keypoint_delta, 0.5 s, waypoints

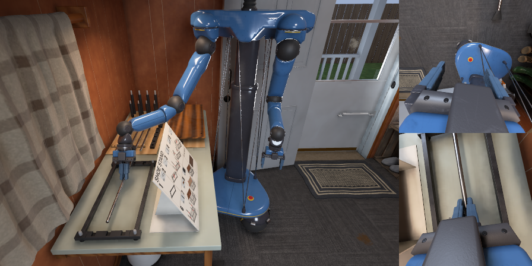R -354 698 798, 0 83 -55, -100 -1 -2, 10. L 420 836 1049, 0 100 0, -98 0 18, 94. Base. Camera 1549, 0 50 86, 100 1 0

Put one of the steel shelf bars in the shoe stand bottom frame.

R504517472492499499512500499 L500500500 B500500500
